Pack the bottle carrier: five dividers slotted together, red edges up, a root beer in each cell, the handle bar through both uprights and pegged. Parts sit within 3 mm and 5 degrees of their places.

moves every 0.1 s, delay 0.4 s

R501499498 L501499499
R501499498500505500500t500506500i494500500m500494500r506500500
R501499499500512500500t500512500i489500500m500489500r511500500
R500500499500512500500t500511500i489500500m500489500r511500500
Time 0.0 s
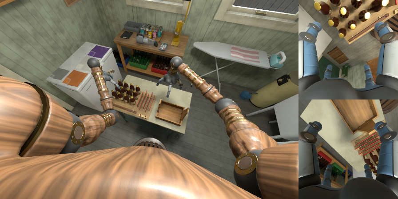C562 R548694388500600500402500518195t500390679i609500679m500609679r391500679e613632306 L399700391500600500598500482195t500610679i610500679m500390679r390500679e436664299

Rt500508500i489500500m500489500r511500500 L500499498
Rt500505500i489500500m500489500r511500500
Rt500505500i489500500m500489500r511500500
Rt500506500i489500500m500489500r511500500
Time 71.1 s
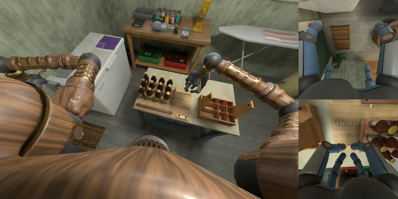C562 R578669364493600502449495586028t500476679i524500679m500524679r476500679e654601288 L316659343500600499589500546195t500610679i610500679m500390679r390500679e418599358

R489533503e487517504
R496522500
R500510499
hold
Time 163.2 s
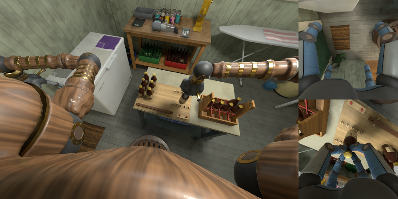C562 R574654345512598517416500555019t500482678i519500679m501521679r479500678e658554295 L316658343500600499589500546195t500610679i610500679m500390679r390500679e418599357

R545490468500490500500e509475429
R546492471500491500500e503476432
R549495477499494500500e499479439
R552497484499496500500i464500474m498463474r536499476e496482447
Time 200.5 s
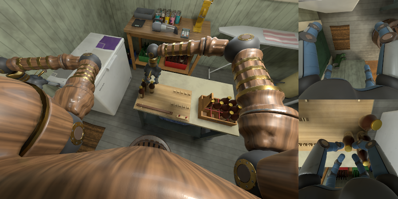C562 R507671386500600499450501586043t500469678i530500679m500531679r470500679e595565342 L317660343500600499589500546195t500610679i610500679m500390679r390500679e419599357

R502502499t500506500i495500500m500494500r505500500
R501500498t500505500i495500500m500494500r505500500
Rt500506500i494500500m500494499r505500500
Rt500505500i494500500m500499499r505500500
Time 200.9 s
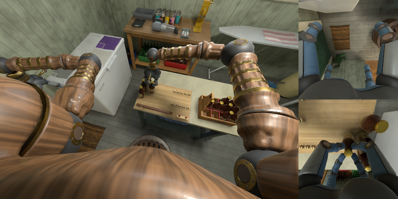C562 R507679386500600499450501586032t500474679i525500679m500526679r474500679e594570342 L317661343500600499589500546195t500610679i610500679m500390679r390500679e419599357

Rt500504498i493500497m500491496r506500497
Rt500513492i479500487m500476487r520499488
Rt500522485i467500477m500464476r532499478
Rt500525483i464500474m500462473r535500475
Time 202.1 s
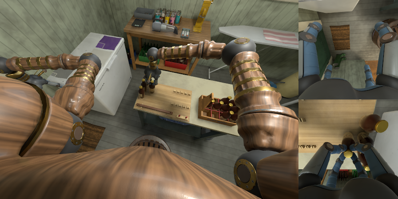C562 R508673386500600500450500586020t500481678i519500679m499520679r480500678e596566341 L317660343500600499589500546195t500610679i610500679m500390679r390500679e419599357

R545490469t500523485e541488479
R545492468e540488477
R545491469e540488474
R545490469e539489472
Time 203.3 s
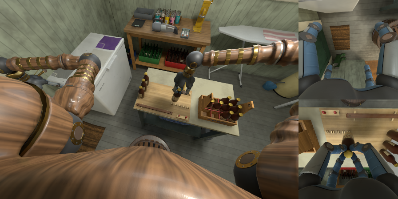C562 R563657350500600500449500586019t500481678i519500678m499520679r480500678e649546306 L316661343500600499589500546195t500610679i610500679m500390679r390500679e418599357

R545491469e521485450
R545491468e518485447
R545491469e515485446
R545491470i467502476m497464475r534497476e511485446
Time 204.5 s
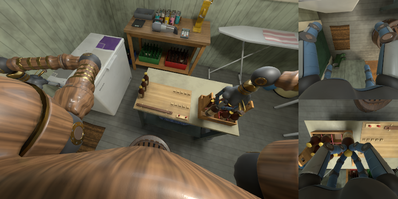C562 R626650320499600500449500586019t500481678i518498678m503520679r480504678e672530240 L316660344500600499589500546195t500610679i610500679m500390679r390500679e418599358

R503509499
Ri468505477r535493475
hold
hold
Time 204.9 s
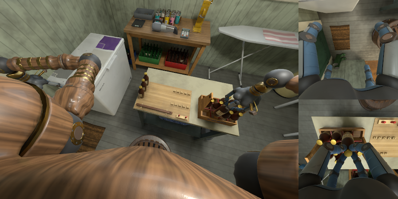C562 R640657321499600499449500586019t500481678i518498678m503520679r479503678e673535236 L316660344500600499589500546195t500610679i610500679m500390679r390500679e418599358

hold
Ri468506478m493464475r535493475
R499498500
hold
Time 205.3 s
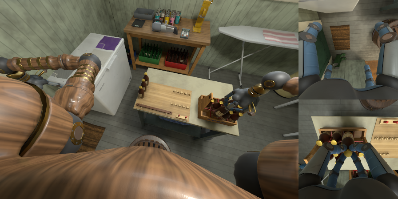C562 R640658321500600499449500586019t500481678i518499678m502520679r479502678e673535236 L316661343500600499589500546195t500610679i610500679m500390679r390500679e418599358

R499498499
hold
Ri471504479r537495474
hold
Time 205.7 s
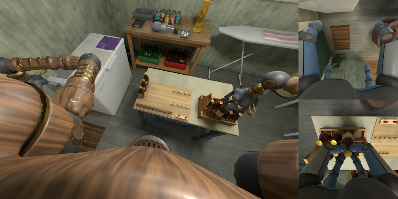C562 R640658321500600499449500586019t500481678i517500677m499520679r478501679e673535237 L316660343500600499589500546195t500610679i610500679m500390679r390500679e418599358

R499501499501500499500
R499507499502500499500
R498512500502500499500
R499516500
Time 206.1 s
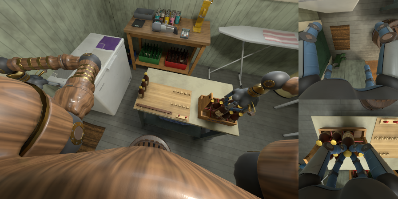C562 R640658321500600500449500586019t500481678i517501677m498520679r478500679e673535237 L316660343500600499589500546195t500610679i610500679m500390679r390500679e418599358

R499519499t499523485i471503480m497464475r538496473
R500519498e502514508
R499519498e502514507
R499519499e502515507
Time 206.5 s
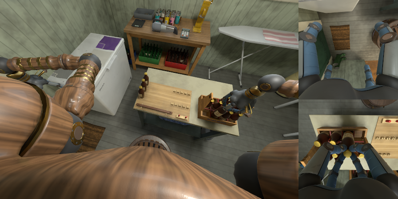C562 R640664322501600502449499586019t500481678i517501677m498520679r478500679e674540237 L316661343500600499589500546195t500610679i610500679m500390679r390500679e418599358

R499517499t499523485i472503481e502514506
R500514499t499523485e501514506
R499509499t499523485m498464475e501508504
R499503498t498523485e500504504
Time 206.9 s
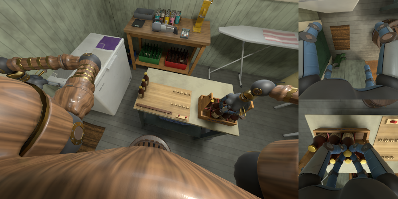C562 R640673321501600502449499586019t500481678i517501677m498520679r478500679e675546240 L316660343500600499589500546195t500610679i610500679m500390679r390500679e418599358

Rt498523486e500503503
R500502499t498523485i473502482r538496473
Rt498523485
R500503499t499512493i486501492m499481489r521498488
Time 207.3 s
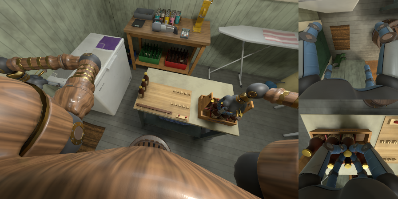C562 R640677322501600502449499586019t500481678i517501677m499520679r478500678e675549241 L316660343500600499589500546195t500610679i610500679m500390679r390500679e418599358

Rt500501500i499500500m500499500r501500500
R500502499t500499500i501500500m500501500r499500500
Rt500499500i501501500m500502500r499500500
Rt500499499i502501499m500502499r499500499
Rt500498499i502500499m500502499r498500499
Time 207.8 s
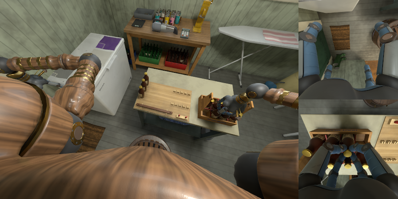C562 R640677322501600502449499586021t500480678i518500678m499520679r477500679e676550241 L316660344500600499589500546195t500610679i610500679m500390679r390500679e419599358

Rt500491500i511500500m500510500r492500500
Rt500490500i513500501m501508500
Rt500493501i509500502r496500501
Rt500498500i503500501
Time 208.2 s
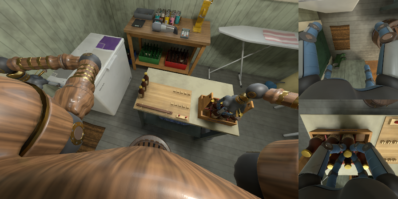C562 R640678321501600502449499586026t500477678i520501677m499523678r475500678e675550241 L316660344500600499589500546195t500610679i610500679m500390679r390500679e418599358

hold
Rt500501500
hold
hold
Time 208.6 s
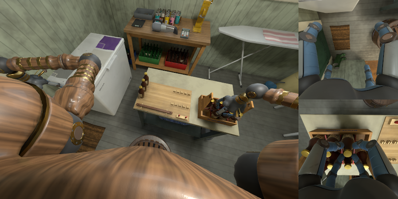C562 R640678321501600502449499586042t500469678i531500679m500530678r469500679e675550241 L316660344500600499589500546195t500610679i610500679m500390679r390500679e418599358

R499492499
R499481499
R498467499e497475497
R496455501e495466497
R491450504e494466499
R485452508e493470506
R475463515e494479519
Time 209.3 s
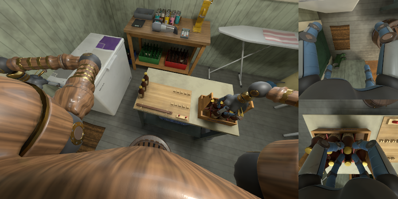C562 R639670321501600502449499586042t500469679i531500679m500530678r469500679e674544239 L316660343500600499589500546195t500610679i610500679m500390679r390500679e418599358

R464479523e496491534
R457492527e496501546
R454500528e494507552
R454502528e492510553
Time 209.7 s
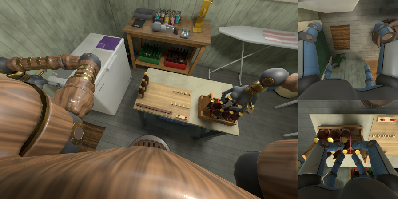C562 R635651325502600502449499586042t500469679i531500679m500530678r469500679e672532239 L316660344500600499589500546195t500610679i610500679m500390679r390500679e418599358

R454503527500500501500e489511553
R454503527e486512553
R454504526e484512551
R455505527e481513551
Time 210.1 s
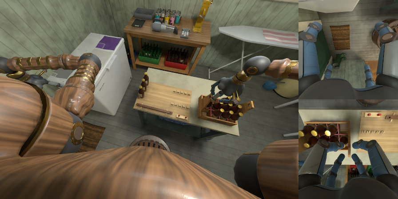C562 R613649338502600501449500586042t500469679i531500679m500530678r469500679e669532262 L316660343500600499589500546195t500610679i610500679m500390679r390500679e418599358

R455505527e478514550
R455505527e475514548
R456505527e473515546
R456505527500500500500e470514545
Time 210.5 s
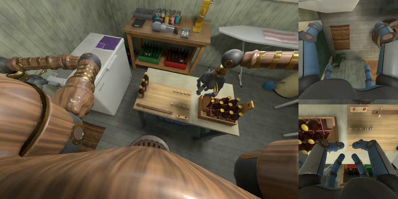C562 R592651350501600501449500586042t500469679i531500679m500530678r469500679e661536285 L316660343500600499589500546195t500610679i610500679m500390679r390500679e418599358

R455505526e468514543
R455505526e466514540
R456505527501500501500e465514537
R456506527e463515535
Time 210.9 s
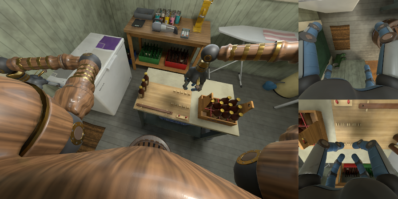C562 R572653362501600500449500586042t500469679i531500679m500530678r469500679e649542305 L316660343500600499589500546195t500610679i610500679m500390679r390500679e419599357

R456505527e461514533
R456505526e459515531
R456504526e457514529
R456505526e455514527
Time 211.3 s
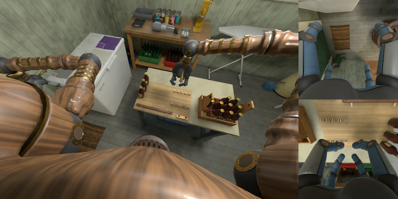C562 R552656375501600500449501586042t500469679i531500679m500530678r469500679e633547322 L316661343500600499589500546195t500610679i610500679m500390679r390500679e419599357

R456505527e455516524
R456505527501500501500e453517522
R456505527e450515520
R456504527e448516518
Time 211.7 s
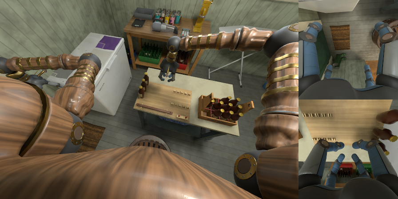C562 R531659387501600500449501586042t500469679i531500679m500530678r469500679e614553334 L317660343500600499589500546195t500610679i610500679m500390679r390500679e419599357

R456504527501500500500e445517515
R457507526e445518511
R460513524e445522508
R471517518e456520504
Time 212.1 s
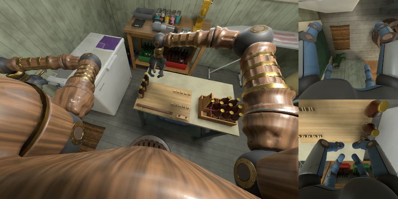C562 R511661399501600499449501586042t500469679i531500679m500530678r469500679e593559342 L317661343500600499589500546195t500610679i610500679m500390679r390500679e419599357

R486519508e474517501
R497514503e489511499
hold
R502500498
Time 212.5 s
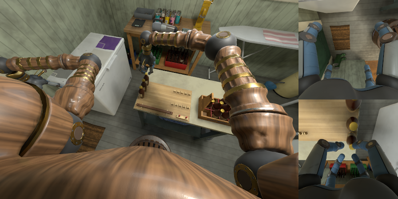C562 R494667409501600498449502586042t500469678i531500679m500531678r469500679e571567346 L317660343500600499589500546195t500610679i610500679m500390679r390500679e420599357

hold
hold
R502511499t500504500i496500500m500496500r506500499
R503522499
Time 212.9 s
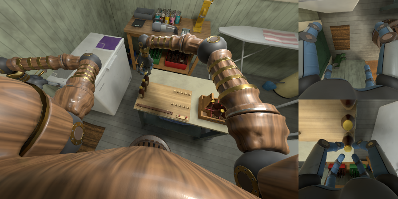C562 R492671410501600500449501586042t500469678i531500679m500531678r469500679e569569346 L317660343500600499589500546195t500610679i610500679m500390679r390500679e420599357

R502519499t500504500i495500500m500496500r505500500
R501509499501499501500t500504500i495500500m500496500r504500500
Rt500504500i495500500m500496500r504500500
Rt500504500i495500500m500495500r505500500
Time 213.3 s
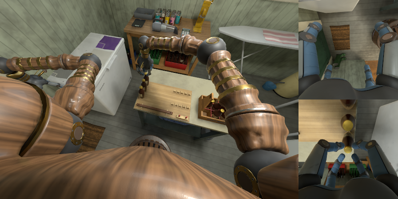C562 R493676410501600500449501586036t500472679i528500679m500528679r473500679e568573345 L317661343500600499589500546195t500610679i610500679m500390679r390500679e420599357

R501499498t500504500i495500500m500495500r505500500
Rt500504500i495500500m500495500r505500500
Rt500504500i499500500m500499500r500500499
Rt500504497i492500495m500492495r509500495
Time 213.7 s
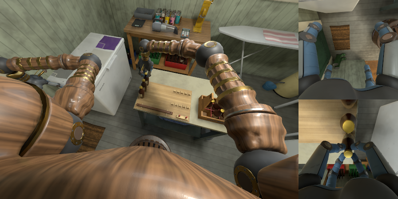C562 R493679410500600500449500586027t500477679i523500679m500524679r477500679e569574345 L317661343500600499589500546195t500610679i610500679m500390679r390500679e420599357

Rt500514492i478500487m500478487r523500487
Rt500522485i466500477m500467477r535500477
Rt500523485i464500475m500465476r536500475
R501496498
R501486498i465500476
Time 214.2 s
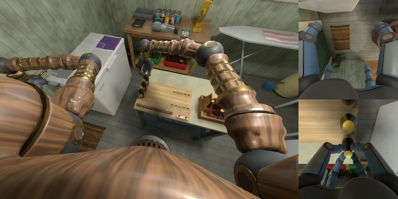C562 R493679410500600500449500586022t500480678i520500679m500521679r479500679e569575345 L317661343500600499589500546195t500610679i610500679m500390679r390500679e420599357

R504473498e502485502
R517466494e517477501
R533465489
R545474485
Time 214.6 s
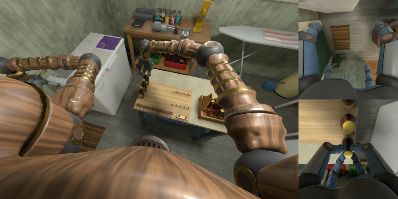C562 R493679410500600500449500586019t500481677i519500678m500520678r481500678e569574345 L317661343500600499589500546195t500610679i610500679m500390679r390500679e420599357

R552486483e546489491 Le500501500
R554492482e545490489 Le500501500
R553491482e543490487
R552490482e542493485
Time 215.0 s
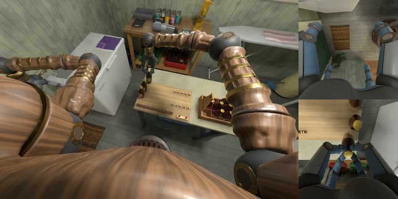C562 R505665407500600501449499586019t500481677i519500678m500520678r481500678e586563344 L317661343500600499589500546195t500610679i610500679m500390679r390500679e420599357

R552490482e542493482
R553491482e539491481
R553492482e538493479
R553491482e537494477
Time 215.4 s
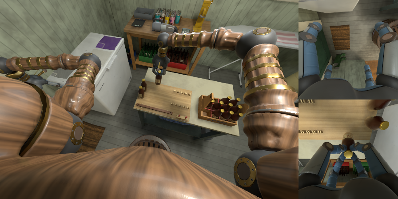C562 R528662399500600501449499586019t500481677i519500678m500520678r481500678e607557337 L317660343500600499589500546195t500610679i610500679m500390679r390500679e419599357

R553491482e533493477
R552491483e532492475
R552491483e532494473
R552491482e530494472
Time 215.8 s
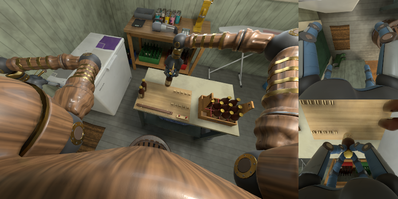C562 R551659392500600501449499586019t500481677i519500678m500520678r481500678e627553327 L317660343500600499589500546195t500610679i610500679m500390679r390500679e419599357

R552492481e527494472
R552492482e526494470
R552491482e524492469
R552491482499500499500e523494468
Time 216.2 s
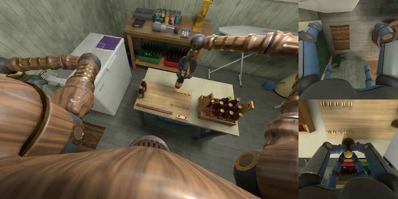C562 R574656385500600501449499586019t500481677i519500678m500520678r481500678e643549313 L316661343500600499589500546195t500610679i610500679m500390679r390500679e418599357

R552491482e520496470
R552492482e518495470
R552492482e517495469
R551493479e516497468
